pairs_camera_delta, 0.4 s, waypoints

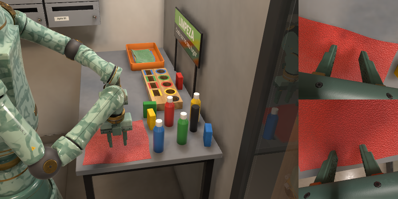R -116 160 1098, 1 80 60, 98 -12 14, 42. L -143 72 1238, 0 80 60, 98 -11 15, 42. Base. Camera 763, 0 -85 -52

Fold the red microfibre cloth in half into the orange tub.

R: position x=-3 y=+9 z=+1 rotation rx=-0.8 ry=-0.4 rz=+1.1 | L: position x=-5 y=+9 z=+0 rotation rx=-0.8 ry=-0.4 rz=+0.8 | base forward=+0 left=+0 turn_left=+0.0
